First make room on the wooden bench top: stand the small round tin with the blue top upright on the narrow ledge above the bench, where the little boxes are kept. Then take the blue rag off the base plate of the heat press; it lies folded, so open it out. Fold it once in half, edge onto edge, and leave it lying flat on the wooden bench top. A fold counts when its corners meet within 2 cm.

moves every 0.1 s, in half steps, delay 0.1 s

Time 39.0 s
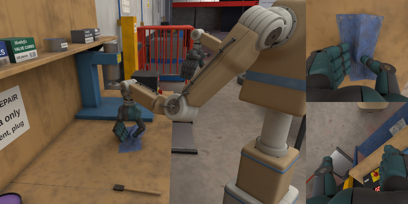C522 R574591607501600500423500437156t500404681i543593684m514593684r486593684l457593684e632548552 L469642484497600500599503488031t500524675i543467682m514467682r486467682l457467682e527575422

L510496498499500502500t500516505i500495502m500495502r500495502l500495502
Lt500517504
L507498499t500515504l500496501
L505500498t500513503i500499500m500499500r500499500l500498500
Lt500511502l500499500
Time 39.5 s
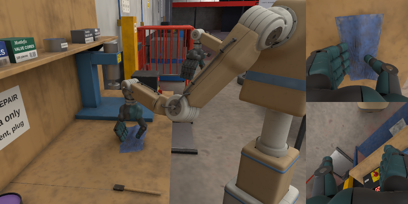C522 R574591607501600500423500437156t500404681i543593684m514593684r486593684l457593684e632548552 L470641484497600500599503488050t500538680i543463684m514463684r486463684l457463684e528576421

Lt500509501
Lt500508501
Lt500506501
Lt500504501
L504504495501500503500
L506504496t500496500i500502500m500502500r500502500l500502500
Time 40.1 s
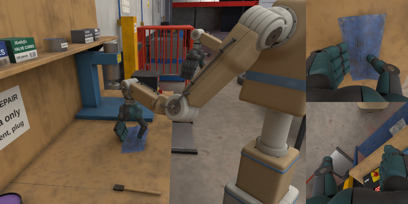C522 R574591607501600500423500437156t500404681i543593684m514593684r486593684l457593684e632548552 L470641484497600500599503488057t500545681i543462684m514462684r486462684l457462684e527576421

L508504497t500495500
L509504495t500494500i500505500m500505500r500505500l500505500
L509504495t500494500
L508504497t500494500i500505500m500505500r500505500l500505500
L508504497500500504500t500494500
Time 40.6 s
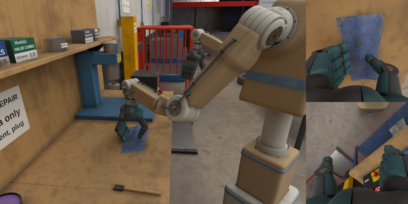C522 R574591607501600500423500437156t500404681i543593684m514593684r486593684l457593684e632548552 L472641484497600500599503488047t500539681i543467684m514467684r486467684l457467684e528577421

L506502496t500495500i500505500m500505500r500505500l500505500
L508504497t500495500
L506504496500498504500t500498500i500501500m500501500r500501500l500501500
Lt500493498i500503499m500503499r500503499l500503499
L504504497501500503500t500498500i500501500m500501500r500501500l500501500
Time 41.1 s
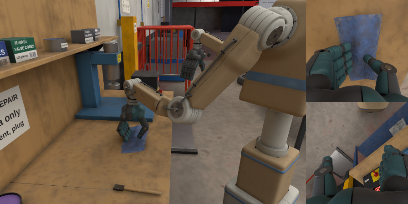C522 R574591607501600500423500437156t500404681i543593684m514593684r486593684l457593684e632548552 L473641484495600500599505489037t500534680i543472684m514472684r486472684l457472684e530578420

Lt500496500i500502500m500502500r500502500l500502500
L501502498t500491498i500504499m500504499r500504499l500504499
Lt500492498
L498500499500500504500t500498500i500500499m500500499r500500499l500500499
L496498498t500507502i500493501m500493501r500493501l500493501
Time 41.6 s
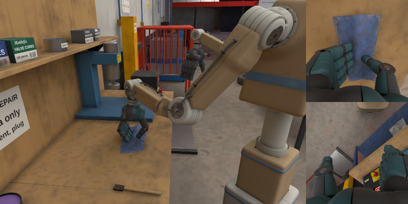C522 R574591607501600500423500437156t500404681i543593684m514593684r486593684l457593684e632548552 L473641484495600500599505488025t500527678i543476683m514476683r486476683l457476683e530578420

L496498498t500510502i500491501m500491501r500491501l500491501
L496498498t500510502
L496500498t500513502i500494500m500494500r500494500l500494500
L496500498t500512502
L498502499501500498500t500515501i500495500m500495500r500495500l500495500
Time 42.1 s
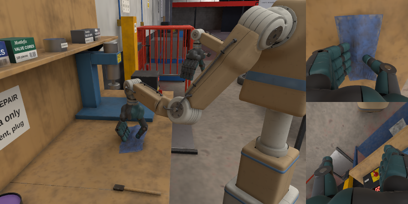C522 R574591607501600500423500437156t500404681i543593684m514593684r486593684l457593684e632548552 L471641484494600500599506488042t500534680i543466683m514466683r486466683l457466683e529577420

Lt500513501
L501504498500500496500t500512501
L504504497500500496500t500499500i500501500m500501500r500501500l500501500
L506504496t500488498i500505499m500505499r500505499l500505499
L511502496t500495500i500505500m500505500r500505500l500505500
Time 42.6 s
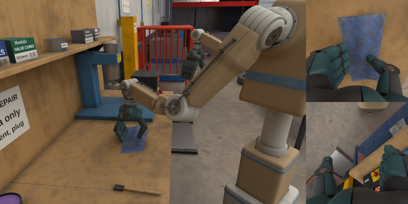C522 R574591607501600500423500437156t500404681i543593684m514593684r486593684l457593684e632548552 L470641484498600500599502488054t500543680i543463683m514463683r486463683l457463683e527576421

L509502495t500496500
L508502497t500497501i500504501m500504501r500504501l500504501
L508502497t500497501
L509502495t500497501i500505500m500505500r500505500l500505500
L511502496500498504500t500497501
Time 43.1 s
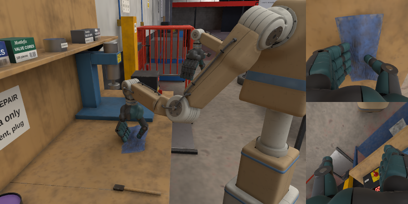C522 R574591607501600500423500437156t500404681i543593684m514593684r486593684l457593684e632548552 L472641484498600501599502488040t500535680i543469684m514469684r486469684l457469684e529577420

Lt500497501
L505502498499500502500t500495499i500503499m500503499r500503499l500503499
Lt500486496i500507498m500507498r500507498l500507498
Lt500481494i500509498m500509498r500509498l500509498
Lt500487496i500507499m500507499r500507499l500507499
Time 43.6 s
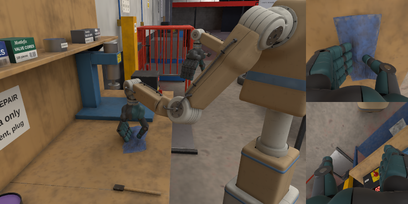C522 R574591607501600500423500437156t500404681i543593684m514593684r486593684l457593684e632548552 L473641484497600500599503488029t500529679i543474683m514474683r486474683l457474683e530578420

Lt500495499
Lt500501501
Lt500503503i500500501m500500501r500500501l500500501
Lt500504503
Lt500504502
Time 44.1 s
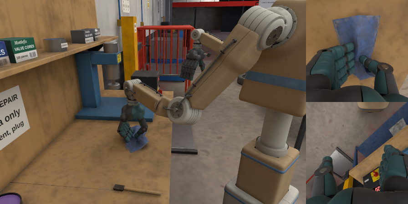C522 R574591607501600500423500437156t500404681i543593684m514593684r486593684l457593684e632548552 L473641484496600500599504488015t500521677i543480682m514480682r486480682l457480682e530578420

hold
Lt500503501
Lt500503501
Lt500504502
hold
L501500498501500498500t500504502i500499501m500499501r500499501l500499501
Li500498501m500498501r500498501l500498501
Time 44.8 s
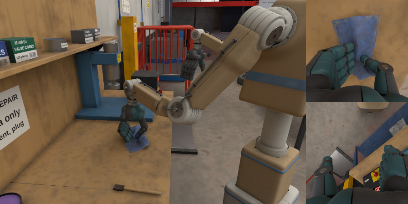C522 R574591607501600500423500437156t500404681i543593684m514593684r486593684l457593684e632548552 L473641484496600500599504488018t500524679i543480683m514480683r486480683l457480683e529578420

L498502499501500498500t500508501i500492500m500492500r500492500l500492500
L496502498t500505501i500497500m500497500r500497500l500497500
L496502498t500508501i500494500m500494500r500494500l500493500
L498502499t500506501i500498500m500498500r500498500l500496500
L496502498500500500500t500512501i500493500m500493500r500493500l500490500
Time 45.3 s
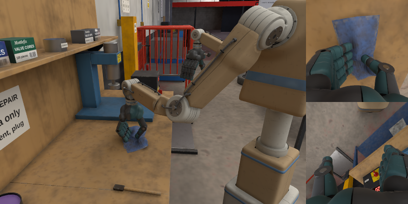C522 R574591607501600500423500437156t500404681i543593684m514593684r486593684l457593684e632548552 L471641484498600500599502488029t500528680i543474683m514474683r486474683l457474683e528576421

L496502498t500518501i500489500m500489500r500489500l500484500
Lt500519500l500483499
Lt500517500l500486499
Lt500513500l500495500
Lt500510500l500499500
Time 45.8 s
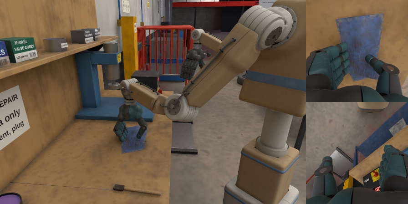C522 R574591607501600500423500437156t500404681i543593684m514593684r486593684l457593684e632548552 L470641484498600500599502488057t500544680i543461683m514461683r486461683l457461683e527576422

Lt500493500i500503500m500503500r500503500l500503500
Lt500480497i500507499m500507499r500507499l500507499
Lt500470493i500510498m500510498r500510498l500510498
Lt500474494i500509498m500509498r500509498l500509498
Lt500484497i500508499m500508499r500508499l500508499
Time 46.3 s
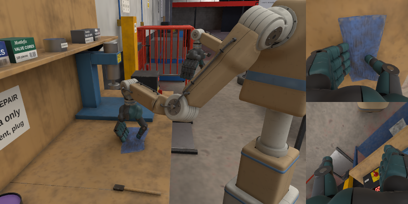C522 R574591607501600500423500437156t500404681i543593684m514593684r486593684l457593684e632548552 L470641484498600500599502488042t500534678i543467682m514467682r486467682l457467682e527576422

Lt500512505i500495502m500495502r500495502l500495502
Lt500519505i500488502m500488502r500488502l500488502
Lt500519504i500488502m500486502r500486502l500486502
Lt500516502i500494500l500489501
Lt500514502i500499500m500498500r500498500l500498500
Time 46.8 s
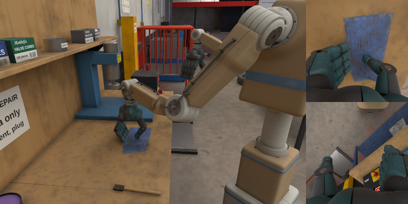C522 R574591607501600500423500437156t500404681i543593684m514593684r486593684l457593684e632548552 L470641484498600500599502488048t500534679i543461684m514461684r486461684l457461684e527576421

Lt500512502i500502500m500502500r500502500l500502500
Lt500510502
hold
hold
Lt500504501
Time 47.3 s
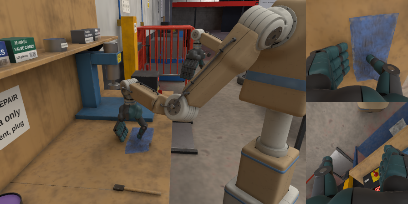C522 R574591607501600500423500437156t500404681i543593684m514593684r486593684l457593684e632548552 L470641484498600500599502488057t500545681i543462684m514462684r486462684l457462684e527576422

Lt500506501i500497500m500497500r500497500l500497500
L504492497t500512501i500492500m500492500r500492500l500492500
L506480496t500512500
L518474495501498498500t500508500
L537476491499498493500t500499499
L544490488498498490500t500496499
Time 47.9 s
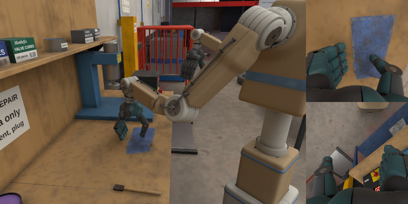C522 R574591607501600500423500437156t500404681i543593684m514593684r486593684l457593684e632548552 L473638483500600500599500489074t500555681i543455684m514455684r486455684l457455684e527576420

L540502490498498490500t500495499
L527512495500498491500
L512520497
L517514493499500497500
L531502486
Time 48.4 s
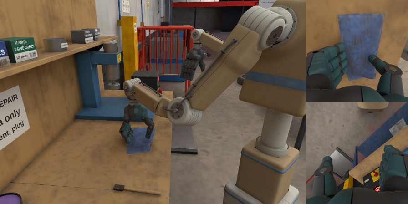C522 R574591607501600500423500437156t500404681i543593684m514593684r486593684l457593684e632548552 L480641482506600499599494490070t500550680i543454684m514454684r486454684l457454684e530578418

L549500477
L560500471501500498500
L566500469l500499500
L565500471
L565500471500500496500
